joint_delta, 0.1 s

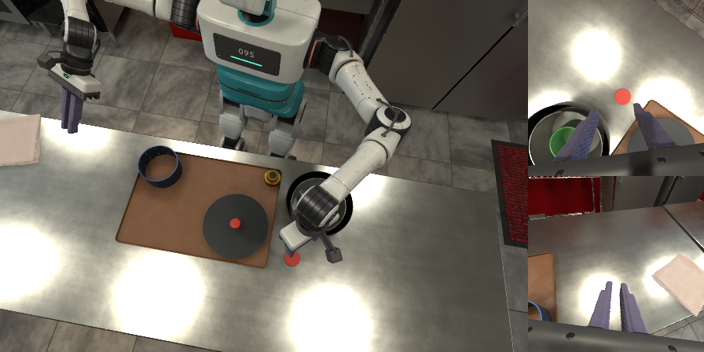R joints 137 74 -116 119 -105 80 59, 514 -387 1148, 64 -18 -75, -26 -96 1, 14. L joints 108 38 -92 64 -88 101 79, 588 323 1097, 10 7 -99, 80 -60 4, 66. Torso joints 378. Camera 744 246 1883, -36 -10 -93, -34 94 3

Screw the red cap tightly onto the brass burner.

R500500500500501500499500 L463434500348518499451500
